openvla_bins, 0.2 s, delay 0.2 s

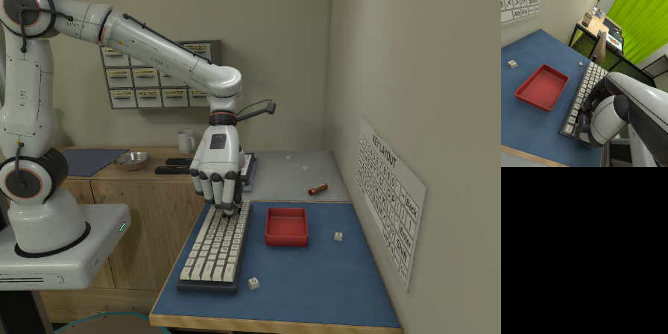R -37 97 764, 12 89 44, -18 45 -87, 8, tips 24 46 155, 25 88 157, 8 62 105, -14 57 94, -31 55 85. Base. Camera 412, -4 -93 -37

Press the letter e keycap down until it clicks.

128 132 130 128 128 128 14 128 128 128 128 128 128 128 128 128 128 128 128 128 128 128 128 128 128
